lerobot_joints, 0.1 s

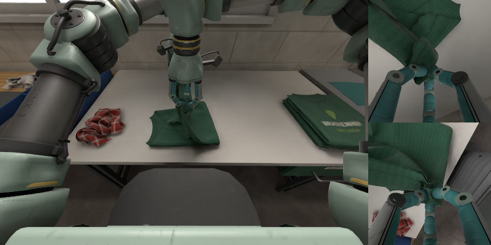R joints 127 14 -102 100 -86 100 59, 410 -2 1042, 0 -1 -100, -99 15 0, 5, tips 0 -8 145, 10 6 145, -9 6 145. L joints 110 2 -92 50 152 -128 -4, 588 18 1043, 0 0 -100, 16 99 0, 4, tips 0 6 146, 10 -7 145, -9 -7 146. Torso joints 263. Base. Head 0 49. Camera 105 4 1296, 66 0 -75, 0 -100 0
{"right_j1.pos": 126.6, "right_j2.pos": 13.7, "right_j3.pos": -101.8, "right_j4.pos": 100.1, "right_j5.pos": -86.0, "right_j6.pos": 99.7, "right_j7.pos": 58.5, "right_grip.pos": 3, "right_thumb_x.pos": 0.0, "right_thumb_y.pos": -8.2, "right_thumb_z.pos": 145.3, "right_index_x.pos": 10.4, "right_index_y.pos": 6.1, "right_index_z.pos": 145.2, "right_middle_x.pos": -8.8, "right_middle_y.pos": 6.0, "right_middle_z.pos": 145.0, "left_j1.pos": 110.3, "left_j2.pos": 2.0, "left_j3.pos": -91.6, "left_j4.pos": 49.6, "left_j5.pos": 151.8, "left_j6.pos": -128.1, "left_j7.pos": -4.1, "left_grip.pos": 3, "left_thumb_x.pos": 0.0, "left_thumb_y.pos": 6.5, "left_thumb_z.pos": 146.5, "left_index_x.pos": 9.9, "left_index_y.pos": -7.1, "left_index_z.pos": 145.3, "left_middle_x.pos": -9.1, "left_middle_y.pos": -6.6, "left_middle_z.pos": 146.1, "t1.pos": 263.4, "forward.pos": 0.0, "left.pos": 0.0, "turn_left.pos": 0.0, "pan.pos": 0.0, "tilt.pos": 48.7}

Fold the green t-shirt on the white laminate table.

{"right_j1.pos": 126.6, "right_j2.pos": 13.3, "right_j3.pos": -101.7, "right_j4.pos": 99.9, "right_j5.pos": -85.9, "right_j6.pos": 99.7, "right_j7.pos": 58.7, "right_grip.pos": 27, "right_thumb_x.pos": 0.0, "right_thumb_y.pos": 21.7, "right_thumb_z.pos": 122.5, "right_index_x.pos": -25.0, "right_index_y.pos": -15.2, "right_index_z.pos": 109.8, "right_middle_x.pos": 26.3, "right_middle_y.pos": -15.7, "right_middle_z.pos": 109.5, "left_j1.pos": 110.3, "left_j2.pos": 2.5, "left_j3.pos": -91.6, "left_j4.pos": 50.3, "left_j5.pos": 151.8, "left_j6.pos": -128.0, "left_j7.pos": -4.0, "left_grip.pos": 30, "left_thumb_x.pos": 0.0, "left_thumb_y.pos": -26.2, "left_thumb_z.pos": 120.6, "left_index_x.pos": -25.4, "left_index_y.pos": 14.6, "left_index_z.pos": 110.8, "left_middle_x.pos": 28.1, "left_middle_y.pos": 16.1, "left_middle_z.pos": 108.0, "t1.pos": 263.4, "forward.pos": 0.1, "left.pos": -0.7, "turn_left.pos": 0.0, "pan.pos": 0.0, "tilt.pos": 48.7}
